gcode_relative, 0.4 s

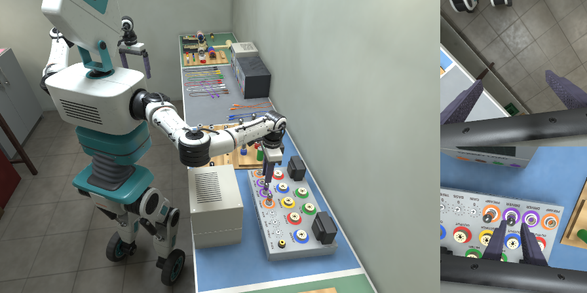R 112 -650 152, 0 0 -100, 88 47 0, 28. L 479 177 283, 0 0 -100, 0 100 0, 128. Base. Camera -626 -763 916, 71 29 -64, 38 -93 -1

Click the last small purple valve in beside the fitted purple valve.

T1 G91 G1 X57.8 Y49.6 Z15.9 A-0.1 B0.0 C-0.5 S31.4
